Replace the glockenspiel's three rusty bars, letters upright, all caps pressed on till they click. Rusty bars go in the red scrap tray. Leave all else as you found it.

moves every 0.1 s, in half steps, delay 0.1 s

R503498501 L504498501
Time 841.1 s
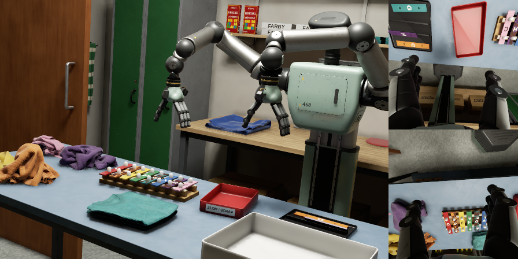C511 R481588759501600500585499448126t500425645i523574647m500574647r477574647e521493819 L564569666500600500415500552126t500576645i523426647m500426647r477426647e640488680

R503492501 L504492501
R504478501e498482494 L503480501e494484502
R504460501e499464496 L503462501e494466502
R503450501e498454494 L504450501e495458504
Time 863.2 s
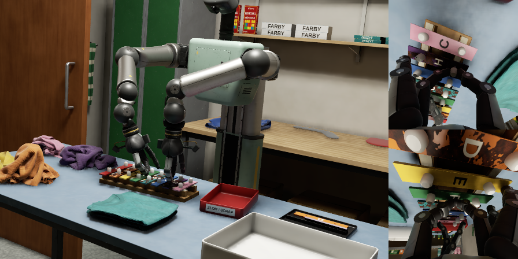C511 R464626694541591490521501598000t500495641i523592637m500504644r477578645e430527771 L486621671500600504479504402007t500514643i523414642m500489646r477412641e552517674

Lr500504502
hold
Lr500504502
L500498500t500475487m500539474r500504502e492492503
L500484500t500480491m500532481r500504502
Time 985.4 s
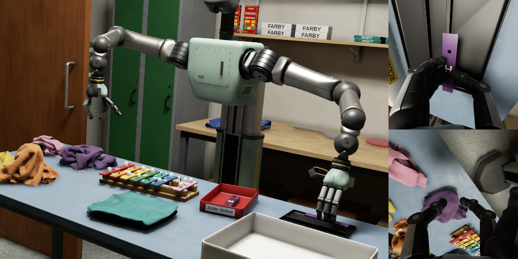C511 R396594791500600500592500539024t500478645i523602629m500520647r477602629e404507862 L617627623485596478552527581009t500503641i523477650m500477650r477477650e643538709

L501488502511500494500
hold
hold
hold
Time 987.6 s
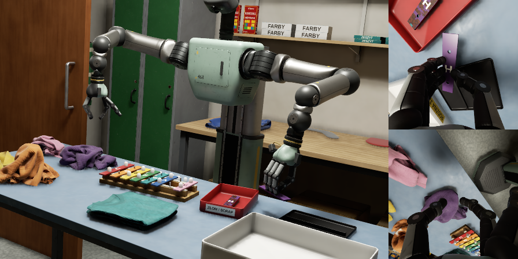C511 R396594792500600500592500539024t500478645i523602629m500520647r477602629e404507862 L571614643479598492589522541008t500503641i523477650m500477650r477477650e637527700

L391498552499538503500
L390498550501536502500
L390498550501536502500
L392498549501536502500e432472447
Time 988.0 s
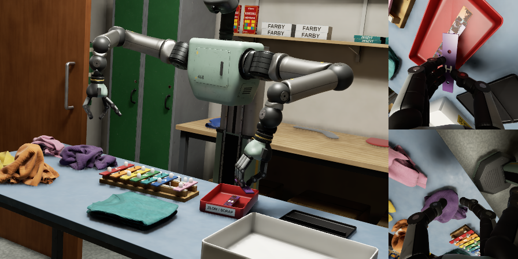C511 R396594792500600500592500539024t500478645i523602629m500520647r477602629e404507863 L547615654477597498596523515008t500503641i523477650m500477650r477477650e626523689

L392496549499536503500e421470448
L392496549499538503500
L393498551501538502500
L392498549501536502500
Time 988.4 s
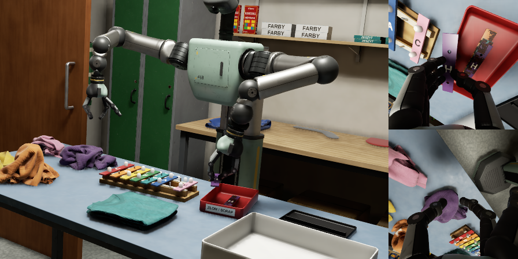C511 R396594792500600500592500539024t500478645i523602629m500520647r477602629e404508863 L527615663477597503597523491008t500503641i523477650m500477650r477477650e613518681

L389496548499536503500
L394498548499536503500e391484471
L402498546501534502500e394486479
L425502534501526502500e418494488
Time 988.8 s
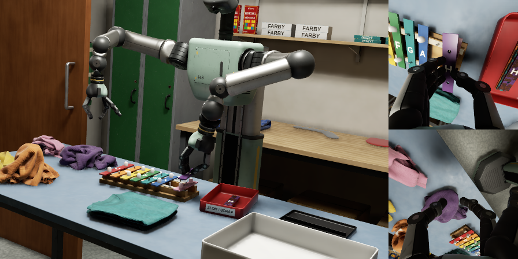C511 R395594792500600500592500539024t500478645i523602629m500520647r477602629e404508863 L503615674478597509591524465008t500503641i523477650m500477650r477477650e591515673

L451506523501518502500e443502494
L479506511499510503500e470502498
hold
hold
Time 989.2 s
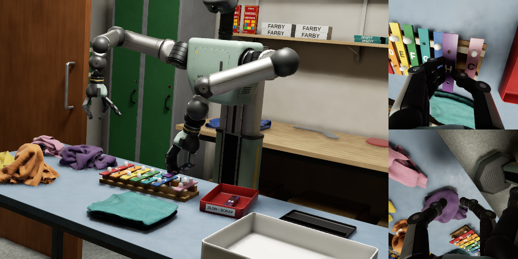C511 R395594792500600500592500539024t500478645i523602629m500520647r477602629e404507863 L493616678478597511586525455008t500503641i523477650m500477650r477477650e577514672

hold
hold
hold
L504498499
L506498498
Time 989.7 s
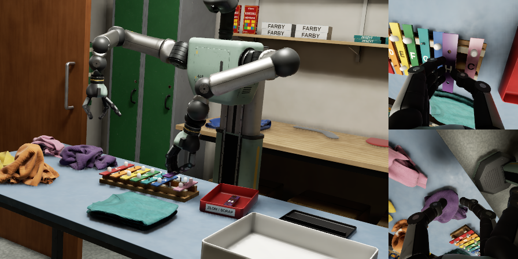C511 R395594792500600500592500539024t500478645i523602629m500520647r477602629e404507863 L493616678478597511586525455008t500503641i523477650m500477650r477477650e578514672

hold
hold
hold
L502512499
L503524497
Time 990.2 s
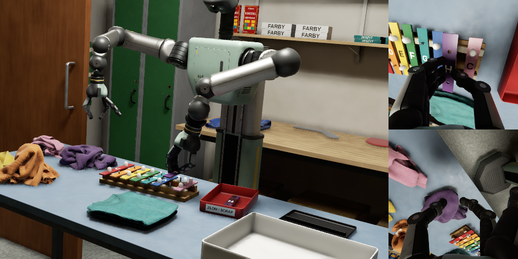C511 R395594792500600500592500539024t500478645i523602629m500520647r477602629e404507863 L494616678478597511586525455008t500503641i523477650m500477650r477477650e578514672

L506526498
L504522499
L503518501
L501516502
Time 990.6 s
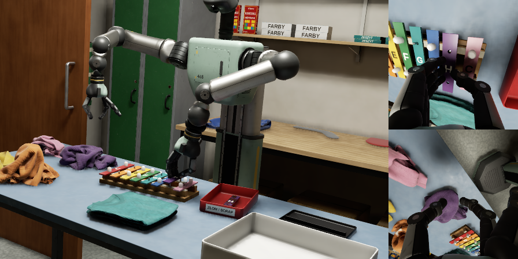C511 R395594792500600500592500539024t500478645i523602629m500520647r477602629e404507863 L494621677478597511586525455008t500503641i523477650m500477650r477477650e577517671

L503516501
L503514501
L503508501
hold
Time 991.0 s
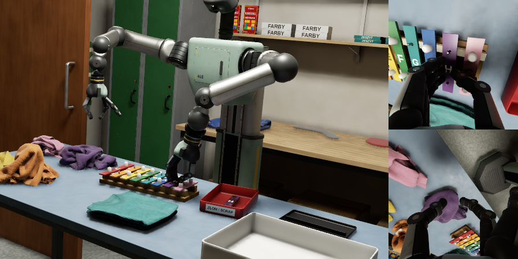C511 R395594792500600500592500539024t500478645i523602629m500520647r477602629e404507863 L494625677478597511586525455008t500503641i523477650m500477650r477477650e576519671

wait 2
Lt500483489i500514496m500513496r500514496
L503496501t500499500i500499500m500499500r500499500
Lt500501500
L501494502i500499500m500499500
Lt500502500i500498500m500498500r500498500
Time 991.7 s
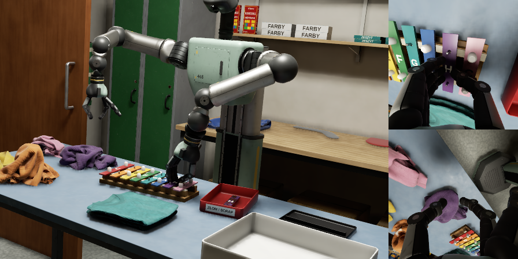C511 R395594792500600500592500539024t500478645i523602629m500520647r477602629e404507863 L494625677478597511586525455009t500503641i523476650m500476650r477476650e576519671

L499494503t500509502i500500499m500500499r500500499
L499494503t500514503i500500498m500500498r500500498
L499492503t500517503i500498497m500498497r500498497
L499488503t500517502i500495498m500495498r500495498
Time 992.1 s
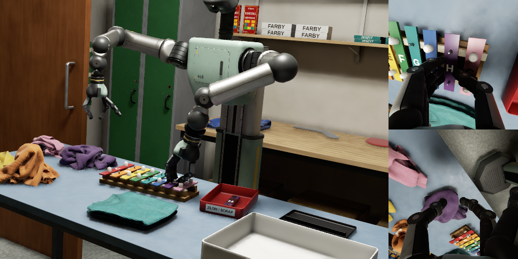C511 R395594792500600500592500539024t500478645i523602629m500520647r477602629e404507863 L493624677478597511586525455016t500509643i523476649m500476649r477476649e576519671

L499484503t500514501r500495498
L499476503i500498499m500498499r500498499
L499466503499500496500
L499460503493500485500
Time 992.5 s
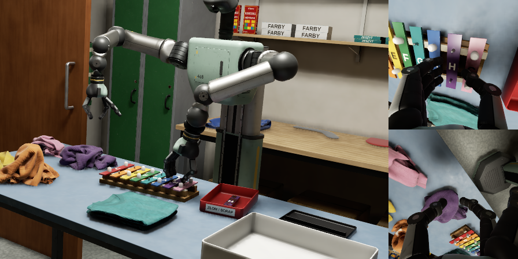C511 R395594792500600500592500539024t500478645i523602629m500520647r477602629e404507863 L493621678478597511586525455036t500526645i523472647m500472647r477472647e576517671

L497460503487500475500m500501500e426458506
L496462501486500471500e419452510
L498466501487500473500e424464513
L501480502490500484500
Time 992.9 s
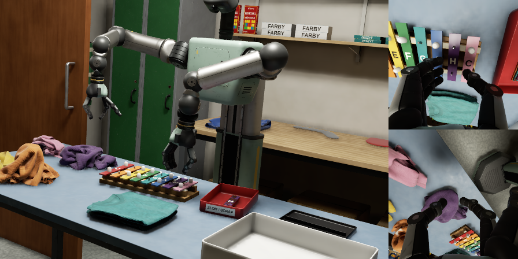C511 R395595792500600500592500539024t500478645i523602629m500520647r477602629e404507863 L492612678495600503588505453037t500528645i523473647m500473647r477472647e562507673

L503492501496500495500
hold
L504500499
Lt500501500m500499500
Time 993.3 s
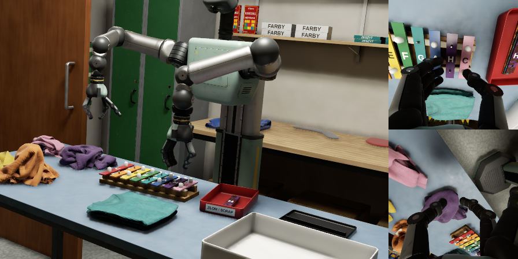C511 R395594792500600500592500539024t500478645i523602629m500520647r477602629e404507863 L492610678500600500589500454037t500528645i523473647m500473647r477472647e560507674

Lt500507503i500490502m500493502r500490502
Lt500522505i500469503m500478504r500469503
Lt500538503i500439491m500463502r500439491
Lt500537499i500443486m500461498r500443486
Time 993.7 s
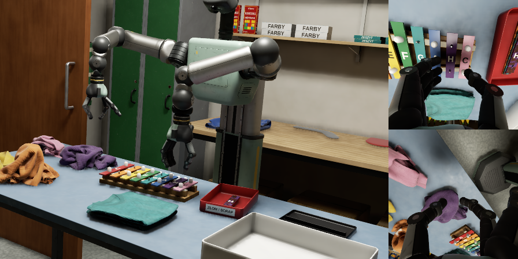C511 R395594792500600500592500539024t500478645i523602629m500520647r477602629e404507863 L492610678500600500589500454050t500534647i523463649m500466649r477462649e560507674

Lt500531496i500460485m500472496r500461485
Lt500518495i500481489r500482489
Li500490493r500490493
Li500492493r500492494
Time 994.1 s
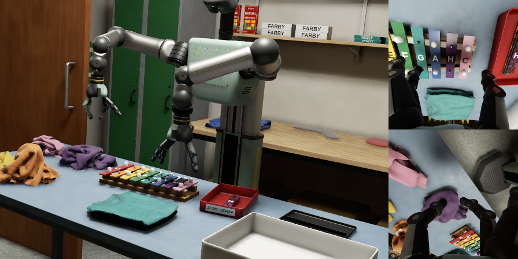C511 R395594792500600500592500539024t500478645i523602629m500520647r477602629e404507863 L492610678500600500589500453126t500572647i523406636m500428647r477406636e560507674

Lt500501499i500494495m500501500r500493495
L500498506500504500500t500496500m500505500
L498500513500508500500t500493500m500508500
L494500519500512500500t500490500m500510500
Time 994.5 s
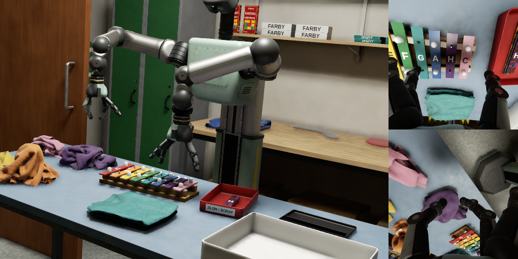C511 R395594792500600500592500539024t500478645i523602629m500520647r477602629e404507863 L492610678500600500588500453126t500573645i523398629m500428647r477397629e559507674

L492500522500514500500t500490499m500510499
L490500527500518500500t500491499m500510499
L488502534501522502500t500493499m500510499
L487502538503526501500t500494500m500510500
